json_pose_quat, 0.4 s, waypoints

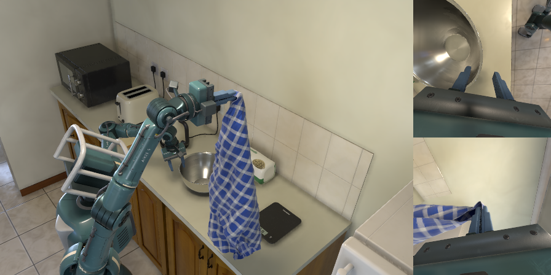R 482 -72 844, 87 49 -4, 3 2 100, 2. L 321 461 164, 16 4 -99, -95 -25 -17, 50. Camera 351 -957 1321, 6 82 -57, 100 -6 2
{"right": {"position": [0.482, -0.072, 0.844], "rotation": [0.349, 0.363, 0.623, 0.599], "gripper": 0.002}, "left": {"position": [0.321, 0.461, 0.164], "rotation": [0.067, -0.788, 0.610, -0.051], "gripper": 0.050}}

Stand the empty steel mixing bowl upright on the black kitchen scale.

{"right": {"gripper": 0.000}, "left": {"position": [0.324, 0.461, 0.144]}}
